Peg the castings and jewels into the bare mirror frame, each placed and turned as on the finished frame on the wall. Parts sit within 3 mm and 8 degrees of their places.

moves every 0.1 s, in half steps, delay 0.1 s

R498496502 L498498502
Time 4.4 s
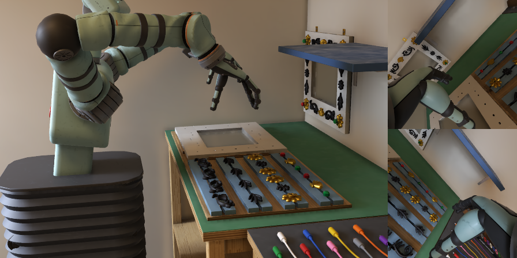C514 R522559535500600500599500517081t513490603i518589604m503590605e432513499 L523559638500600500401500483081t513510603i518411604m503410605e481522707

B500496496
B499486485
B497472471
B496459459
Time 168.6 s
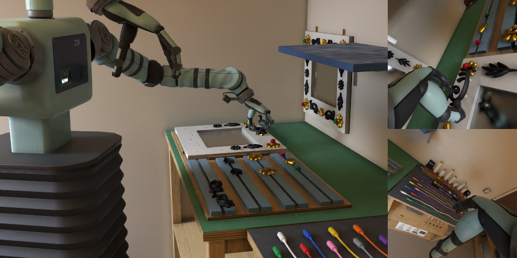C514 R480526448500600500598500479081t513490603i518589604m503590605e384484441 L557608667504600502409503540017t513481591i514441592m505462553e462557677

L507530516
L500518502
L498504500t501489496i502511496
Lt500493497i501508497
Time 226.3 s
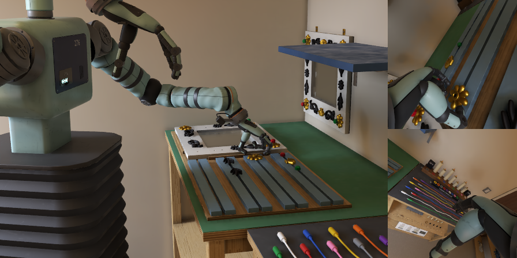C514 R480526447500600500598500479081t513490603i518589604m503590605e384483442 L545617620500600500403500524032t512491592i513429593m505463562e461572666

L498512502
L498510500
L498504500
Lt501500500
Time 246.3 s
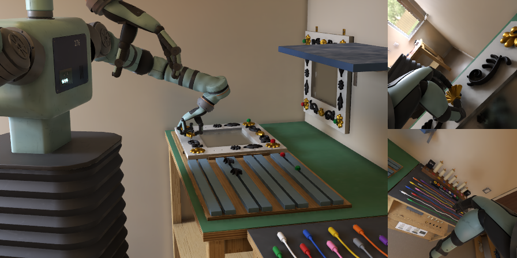C514 R480526448500600500598500479081t513490603i518589604m503590605e384484441 L494615677498600500599502512016t514481590i514441591m505462553e452547687

L496500497t499494498
L496500497498500498500
L498500500
L498502500
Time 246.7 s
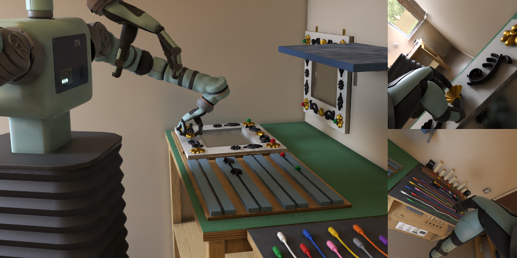C514 R480526448500600500598500479081t513490603i518589604m503590605e384484441 L494616677499600500599501512016t513481591i514441591m505462553e451548687

L498504500
L498502500
hold
hold
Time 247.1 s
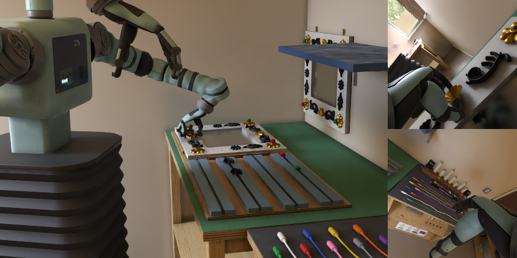C514 R480526448500600500598500479081t513490603i518589604m503590605e384484441 L494617677499600500599501512016t513480590i514442591m505462553e451549687

L498502500
L498506500t500495499i501506498
L498504500t500499500i500502500
Lt500501500i500499500
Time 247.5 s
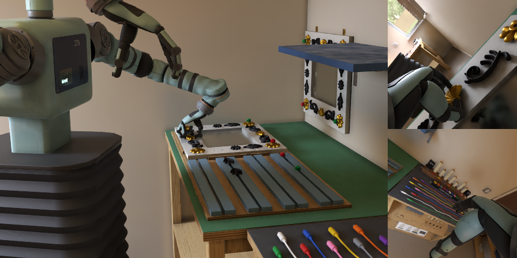C514 R480526448500600500598500479081t513490603i518589604m503590605e384484441 L494618677499600500599501513015t513480590i514441591m505462553e451550687

Lt500502500
L498498500t500503500i500498500
Lt500503500i500497500
Lt499503500i499496500
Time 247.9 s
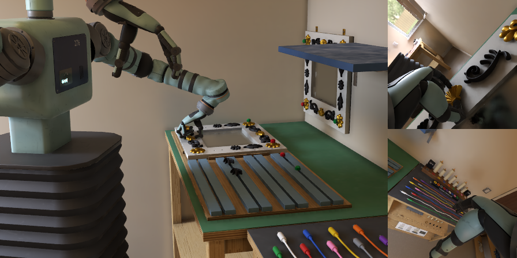C514 R480526448500600500598500479081t513490603i518589604m503590605e384484441 L494618677499600500599501512018t513482590i514440591m505462553e451550686

hold
hold
Li500498500
Li500499500
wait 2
L498480500t501500500
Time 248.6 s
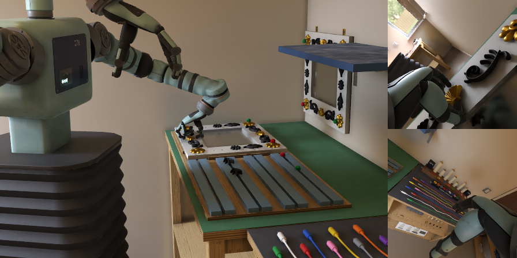C514 R480526448500600500598500479081t513490603i518589604m503590605e384484441 L494618677499600500599501512023t512485590i514436591m505462553e451550686

L501462494500494500500
L511454467500470500500m500501504
L523454437500442500500t500501500m500500505
L532470413500420500500m500500506
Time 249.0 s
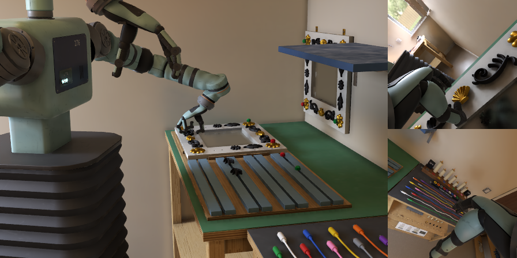C514 R480526448500600500598500479081t513490603i518589604m503590605e384484441 L496611672499600500596501528023t513485590i514436591m505463555e453544688

L537486397500406500500m500500505
L540494392498402500500m500501504
L540496392498400500500m500500503
L538496391498400498500m500500502
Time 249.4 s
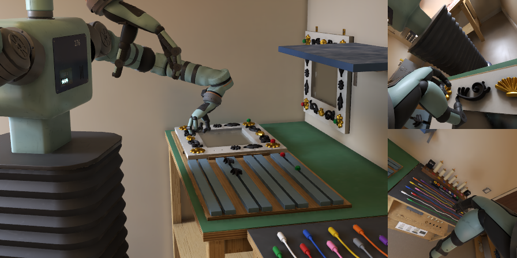C514 R480526448500600500598500479081t513490603i518589604m503590605e384484441 L503608653499600500563500578023t513486590i514436591m505463560e453546687

L540498392498400498500e480530496
L540498392498400498500e487530493
L540498392500398498500e500526488
L541498390500400498500e515532478
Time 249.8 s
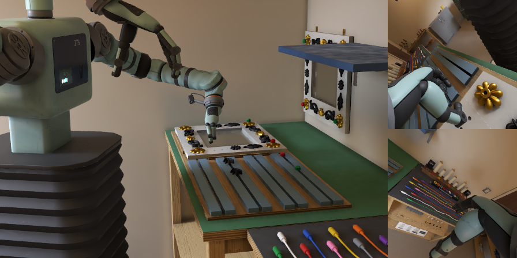C514 R480526448500600500598500479081t513490603i518589604m503590605e384483441 L513608626499600501483498599023t513486590i514436591m505463562e451552685

L539496388498400498500e527554458
L539498388497400495500e535582429
L543498390499400496500e541600398
L539502400499408496500
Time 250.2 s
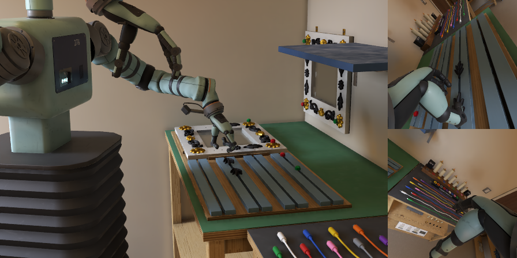C514 R480526448500600500598500479081t513490603i518589604m503590605e384483441 L521609602498600501420498561023t513486590i514436591m505463562e459568670

L532512415499422496500
L519522447501452496500
L506526479501480496500
L499516496500492498500
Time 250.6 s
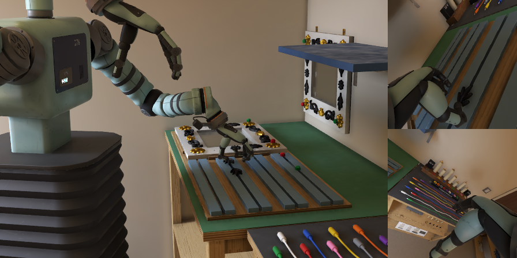C514 R480526447500600500598500479081t513490603i518589604m503590605e384483442 L527612587499600500402499519023t513486590i514436591m505463562e463579653

L498504502
hold
hold
L498508500
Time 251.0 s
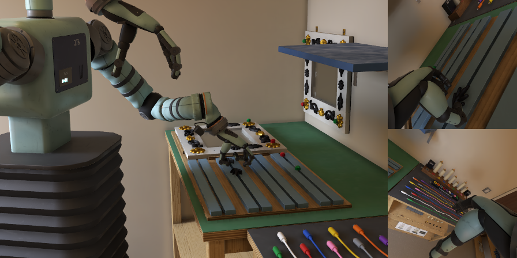C514 R480526447500600500598500479081t513490603i518589604m503590605e384483442 L527614586500600500401500516023t513486590i514436591m505463562e463580651

L498516500
L498518502
L500514502
L500512502
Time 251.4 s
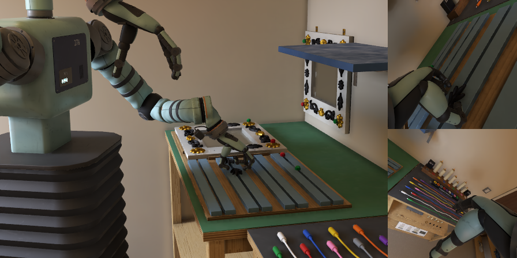C514 R480526447500600500598500479081t513490603i518589604m503590605e384483442 L527618586500600500401500516023t513486590i514436591m505463562e462581651

L498512502
hold
L498504502i500499501
Lt501496500i500504501
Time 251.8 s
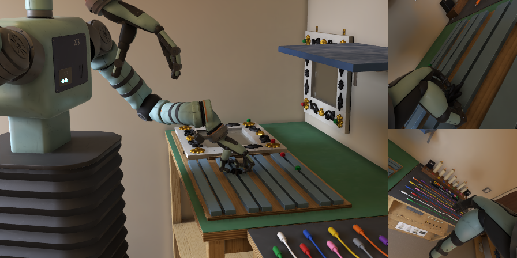C514 R480526447500600500598500479081t513490603i518589604m503590605e384483441 L527620586500600500401500516023t513485590i514436590m505463562e461581651

hold
hold
Li500504501
Lt500502500i500504501
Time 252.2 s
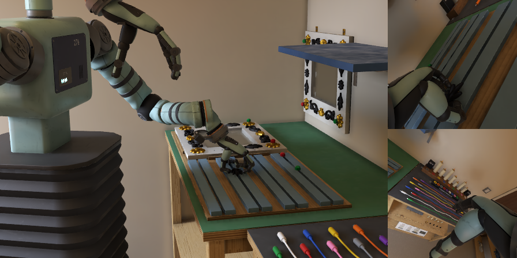C514 R480526447500600500598500479081t513490603i518589604m503590605e384483441 L528620586500600500401500516020t513483590i514439590m505463562e461581651

Li500504501
Lt500499501i500500501
Lt500495500i500502500m500500498
Lt501492499i501504499m500500497
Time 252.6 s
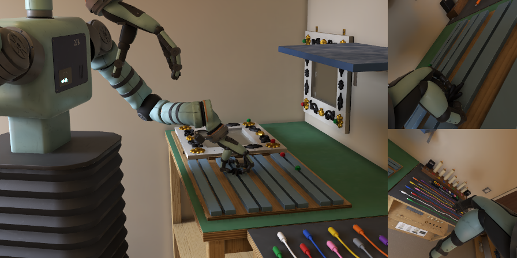C514 R480526447500600500598500479081t513490603i518589604m503590605e384483441 L528620586500600500401500516019t513484590i514441590m505463562e461581651

Li501505499
Lt501493499i501507499m500500497
L500500502
Lm500500497
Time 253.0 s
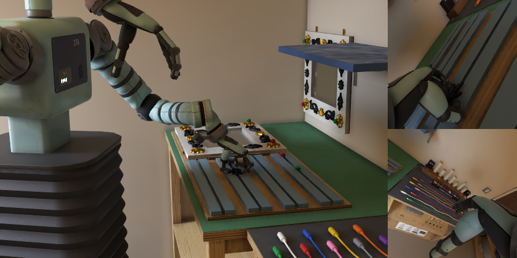C514 R480526447500600500598500479081t513490603i518589604m503590605e384483441 L527620586500600500401500516018t513482590i514440591m505463559e461581651

L498498502
L498496502
L500494502t501493498i501507498m500500498
L500492502
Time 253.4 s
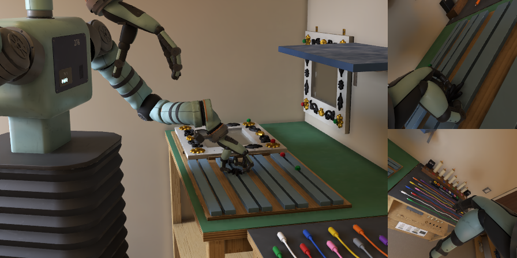C514 R480526447500600500598500479081t513490603i518589604m503590605e384483441 L527619586500600500401500516018t514483591i514440591m505463556e461581651

L498488502
L498490502m500500498
L498494502
hold
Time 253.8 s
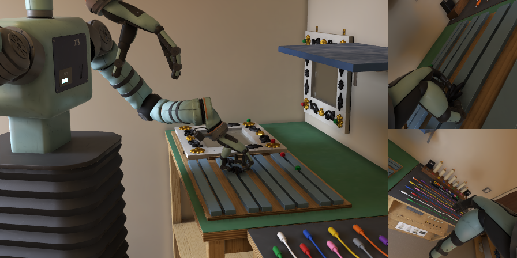C514 R480526447500600500598500479081t513490603i518589604m503590605e384483442 L527618586500600500401500516018t514482591i514440591m505463554e462581651

hold
L500480502500502500500
L498464508500506500500
L491456533500526500500
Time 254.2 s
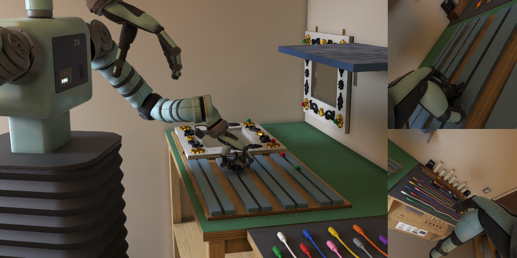C514 R480526447500600500598500479081t513490603i518589604m503590605e384483442 L527615586500600500401500517018t514482591i514440591m505463553e462581651

L483456562500550500500
L478470589500572502500
L474488607500586502500
L475494613500592502500
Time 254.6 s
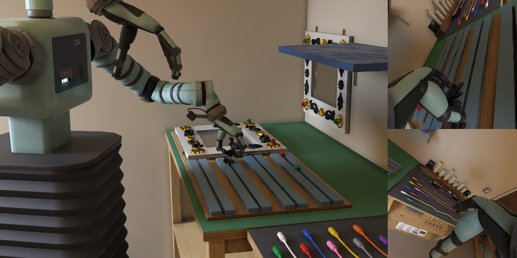C514 R480526447500600500598500479081t513490603i518589604m503590605e384483442 L523609604499600501423499564018t514482591i514440591m505463553e459563675

L477496614500592502500e472418566
L479496614498590502500
L478498608498590500500
L479506596498582500500
